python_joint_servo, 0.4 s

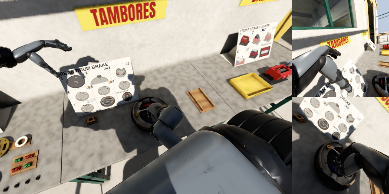R joints -38 14 -23 135 -17 -60 28, 357 -232 124, 3 0 -100, 99 -15 3, 15, tips 17 31 124, 25 62 124, 6 63 124, -13 40 67. L joints 53 48 -33 90 111 -53 -13, 639 36 419, -12 -62 -78, -60 67 -44, 96, tips 17 13 122, 29 -106 123, 6 -107 125, -18 -107 121. Torso joints 827. Camera 113 -38 733, 51 -31 -81, -52 -85 0
right.servo_j([-0.667, 0.243, -0.393, 2.364, -0.294, -1.050, 0.488])
right.gripper.move(0.015)
right.move_thumb(0.017, 0.031, 0.124)
right.move_index(0.025, 0.062, 0.124)
right.move_middle(0.006, 0.063, 0.124)
right.move_ring(-0.013, 0.040, 0.067)
left.servo_j([0.925, 0.846, -0.582, 1.576, 1.930, -0.919, -0.224])
left.gripper.move(0.096)
left.move_thumb(0.017, 0.013, 0.122)
left.move_index(0.029, -0.106, 0.123)
left.move_middle(0.006, -0.107, 0.125)
left.move_ring(-0.018, -0.107, 0.121)
torso.move(0.827)

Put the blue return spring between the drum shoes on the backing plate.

right.servo_j([-0.733, 0.333, -0.183, 2.439, 0.008, -0.971, 0.432])
right.move_thumb(0.017, 0.031, 0.123)
left.servo_j([0.926, 0.845, -0.583, 1.577, 1.928, -0.918, -0.223])
left.move_index(0.029, -0.106, 0.124)
